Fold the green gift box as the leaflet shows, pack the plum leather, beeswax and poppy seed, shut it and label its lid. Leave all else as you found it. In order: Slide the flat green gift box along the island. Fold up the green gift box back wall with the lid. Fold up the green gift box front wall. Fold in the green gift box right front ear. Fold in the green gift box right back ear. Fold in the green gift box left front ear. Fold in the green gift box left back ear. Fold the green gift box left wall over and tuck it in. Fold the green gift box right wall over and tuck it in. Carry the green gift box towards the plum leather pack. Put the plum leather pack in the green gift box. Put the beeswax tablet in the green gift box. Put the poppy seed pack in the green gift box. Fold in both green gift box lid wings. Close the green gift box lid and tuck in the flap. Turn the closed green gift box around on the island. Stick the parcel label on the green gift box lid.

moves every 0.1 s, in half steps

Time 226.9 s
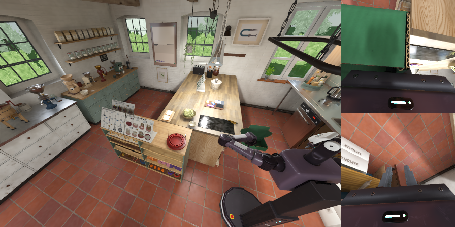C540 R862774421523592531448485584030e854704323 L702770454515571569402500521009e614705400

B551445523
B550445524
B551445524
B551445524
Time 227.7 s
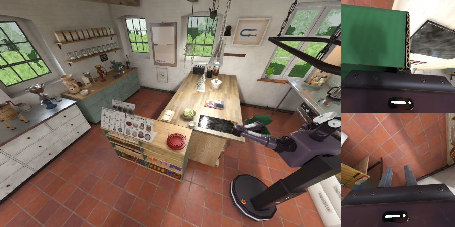C540 R898775484518592534436485575030e904704386 L734770493504571571400500506009e654705427

B549446523
B549446523
B548447523
B547448522
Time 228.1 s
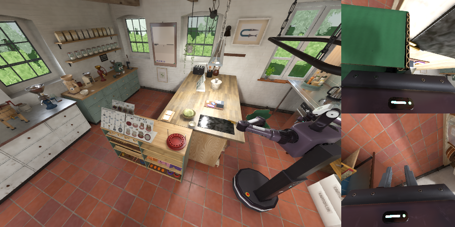C540 R911774515516592536431485571030e924704418 L747770513500571571400500499009e673705441

B546449521
B545451521
B544452521
B543453520
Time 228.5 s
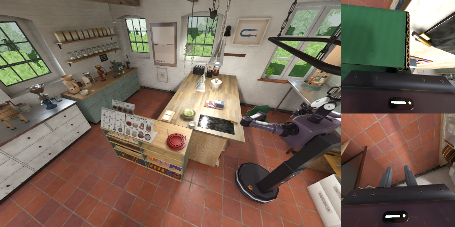C540 R921774542514592536427485567030e941704449 L757770530496571571400500494009e689705456

B542454519
B540456519
B538458518
B536460517
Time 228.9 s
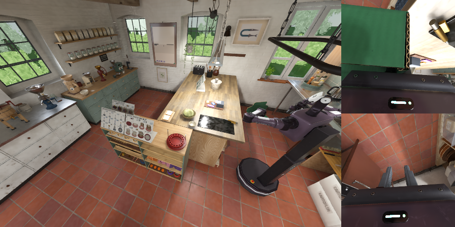C540 R929775569512592537423485562030e955704478 L766771548491571570401500488009e702705470

B534462516
B533464516
B531466515
B529468513
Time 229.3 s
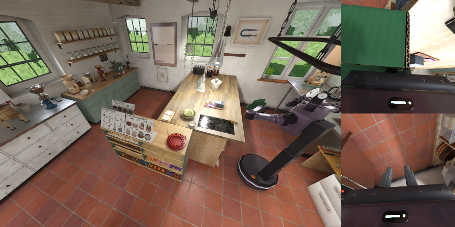C540 R934774594510592538420485558030e964704502 L773771564488571570402500483009e712705482

B527470512
B524473512
B522475511
B520477510
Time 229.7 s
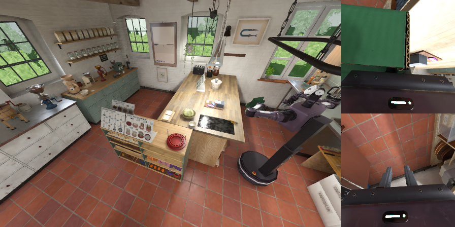C540 R937775609509592538418485555030e971704521 L777771574486571569402500480009e720705492

B518480508
B515483507
B513486506
B511488505
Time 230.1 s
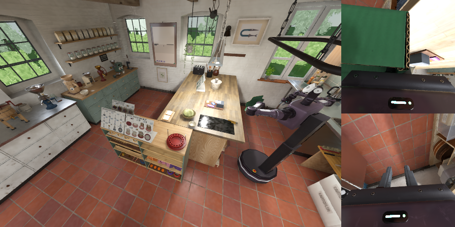C540 R939774621508592538417485553030e975704533 L780771583484571569403500477009e725705498

B508491504
L498498496 B506493503
B503496502
hold
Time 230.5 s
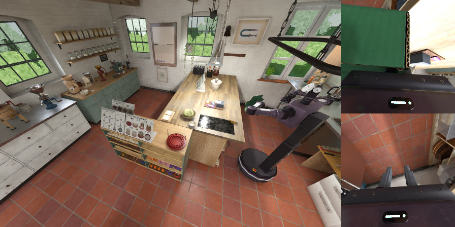C540 R940775625507592538416485553030e976704538 L781771585483571569403500476009e726705500

hold
hold
B502499500
B506497501
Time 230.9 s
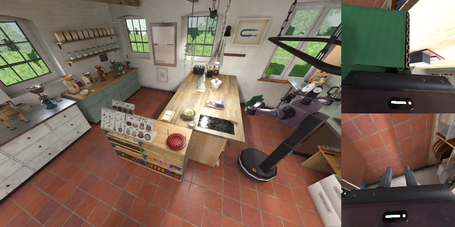C540 R940774625508592539416485553030e976704538 L781770584483571569403500476009e726705501

B512493502
B518490503
B523488504
B528485505
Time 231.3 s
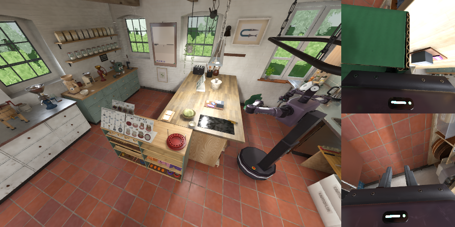C540 R939774636507592538416485552030e977704548 L781771594483571569403500475009e727705508

B532483506
B537480507
B541478507
B544476507
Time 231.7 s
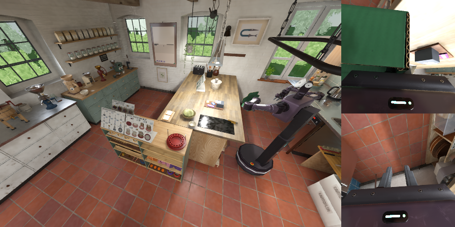C540 R938774656506592539415485550030e978704568 L781770611481571568404500473009e729705523

B547475508
B550473509
B553472509
B554472509
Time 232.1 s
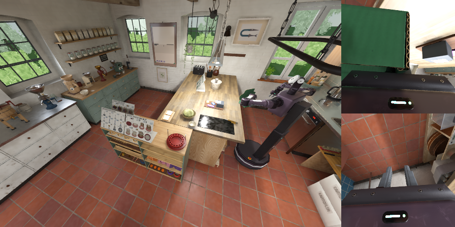C540 R937774680505592539414485548030e978704595 L781770631480571568404500471009e731705544

B555471510
B555471510
B555471510
B554471509
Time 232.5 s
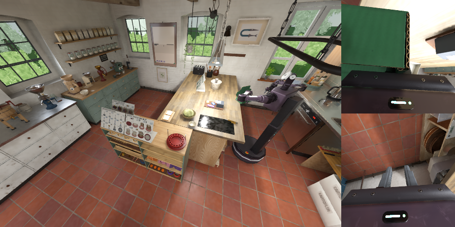C540 R933774713504592539412485545030e978704626 L779771659477571567405500468009e732705568

B553472509
B551473509
B549474509
B546475508
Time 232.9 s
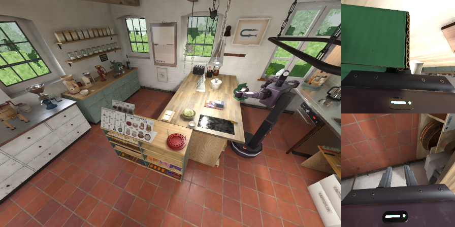C540 R930774741503592539411485543030e977704655 L777771682475571566406500465009e733705590

B542477507
B538480507
B535482506
B530484505
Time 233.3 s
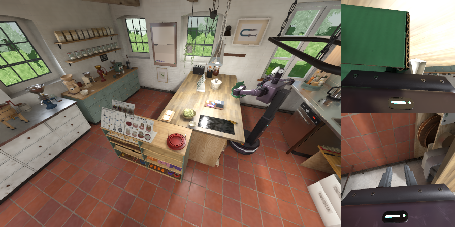C540 R927774760502592539410485541030e975704677 L775770699474571566407500464009e733705606

B525486504
B520489504
B514492503
B508496501
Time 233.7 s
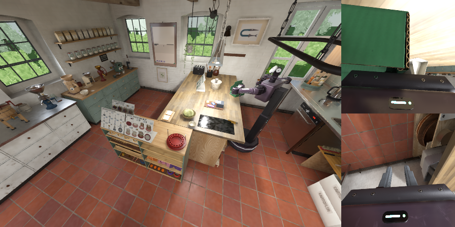C540 R926775770502592539410485540030e975704688 L774771708474571565407500463009e733705615

B503499500
hold
hold
hold
